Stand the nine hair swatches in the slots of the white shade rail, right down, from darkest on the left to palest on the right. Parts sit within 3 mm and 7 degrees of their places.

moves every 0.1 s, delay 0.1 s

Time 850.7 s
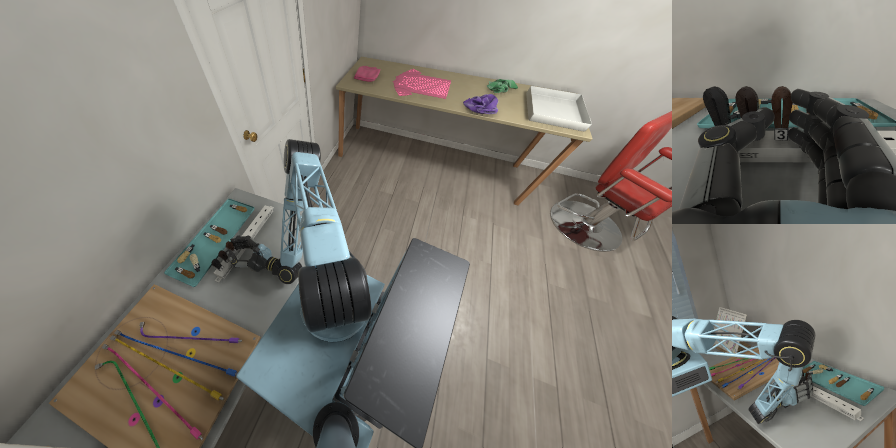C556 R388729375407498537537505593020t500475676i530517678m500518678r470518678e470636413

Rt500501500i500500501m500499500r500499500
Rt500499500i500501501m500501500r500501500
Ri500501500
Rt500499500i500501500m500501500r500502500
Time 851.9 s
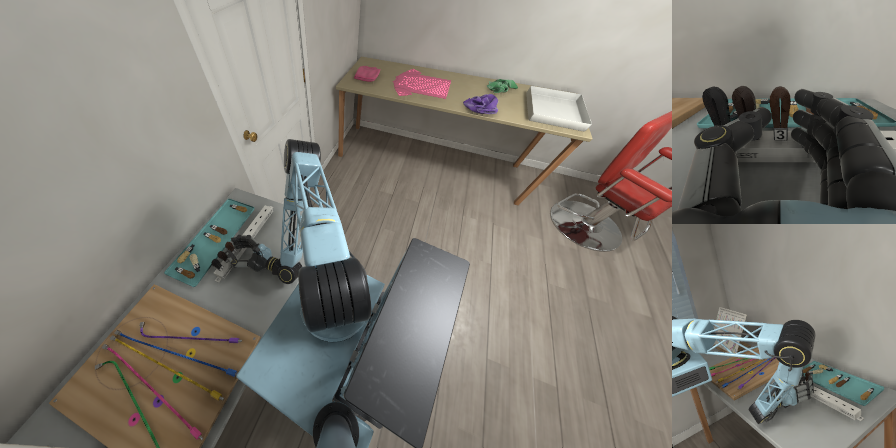C556 R389729375407498537537505593030t500470676i530522678m500523679r470523678e470636413

R506499499t500498500
R507499500503497499500t500501500i500503500m500503500r500502500
R508499502506493497500t500502500
R508499504510489495500t500504500r500502500
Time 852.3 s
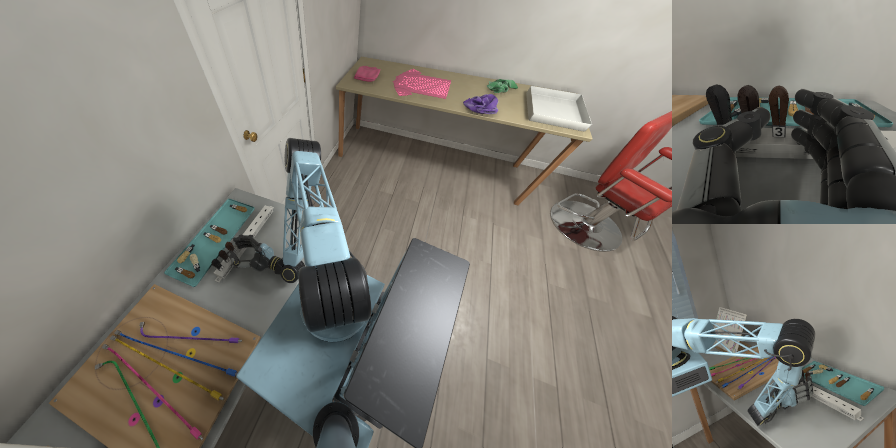C556 R392729375405498532532500595032t500469676i530524678m500525679r470524678e470633414

R507499507514484494500m500501499
R505498510517480493500m500500499
R502498512518479492500
R499498512518479491500
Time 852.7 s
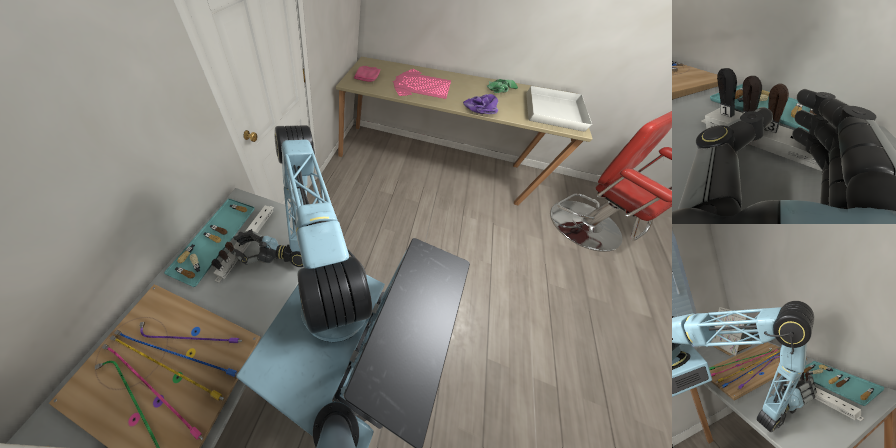C556 R394728378400503507506475597030t500472676i530525679m500525678r470525678e463617412

R497499513518479492500
R496499513518479492500
R495499513518479492500
R493498513518480492500
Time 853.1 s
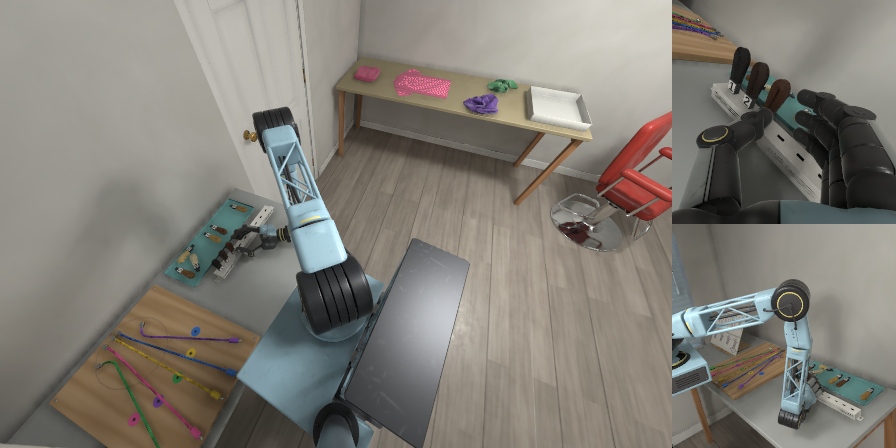C556 R392728384405518475469449581029t500473676i530525679m500525678r470525678e452602406

R491499513518480492500
R490499513518479492500
R489498513519479493500
R488498513519479493500
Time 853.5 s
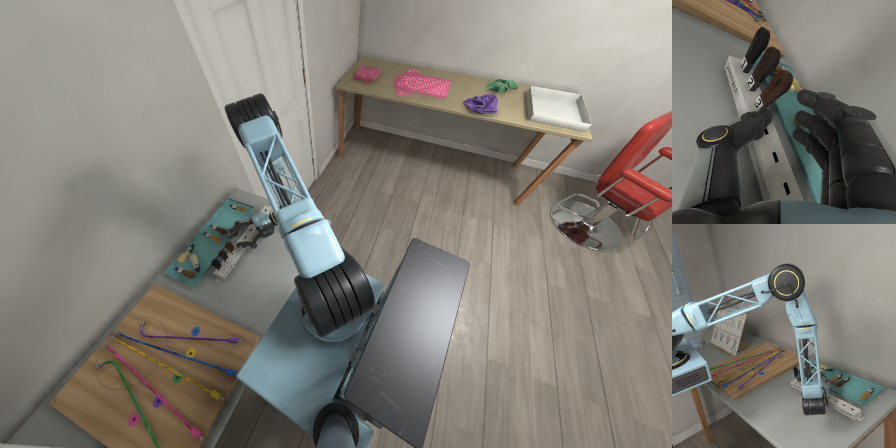C556 R389728388416534457446437555029t500473676i530525679m500525678r470525678e441591397

R487499513518479492500
R486499512518480492500
R485500512519480493500
R484499512519479493500
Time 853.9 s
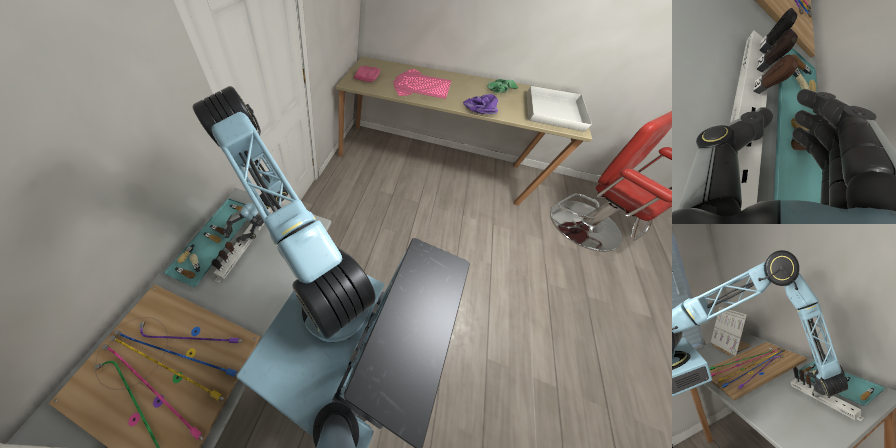C556 R383728395439558446426433512029t500473676i530525679m500525678r470525678e428583386

R484499511519479493500
R483500511519480493500
R482500511519480493500
R481501511519480493500
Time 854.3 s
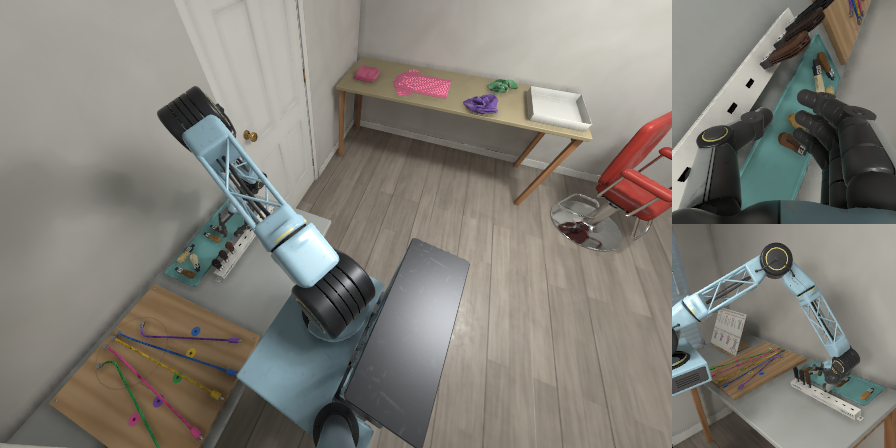C556 R377728399458575449423441476029t500473676i530525679m500525678r470525678e416579373

R480501510520480494500
R479502510520480494500
R478502510520480493500
R478503509520480493500
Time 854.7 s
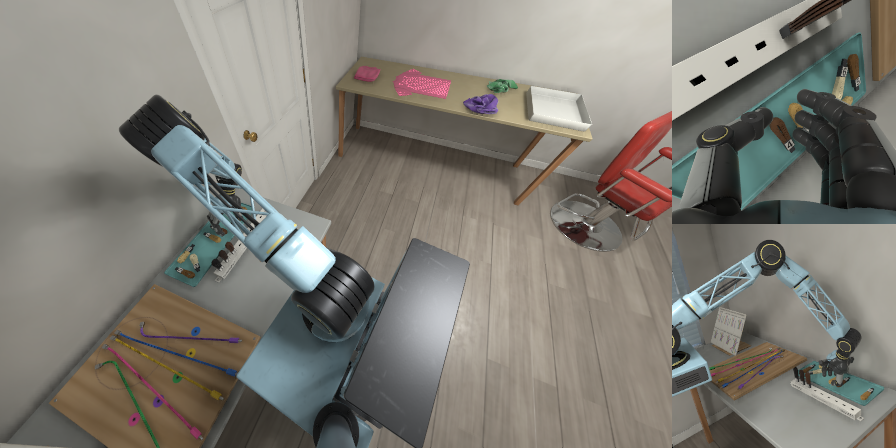C556 R369729404479591463431460439029t500473676i530525679m500525678r470525678e405578359

R478504509520481493500
R479505508520482494500
R481507507518483494500
R485508505515486495500
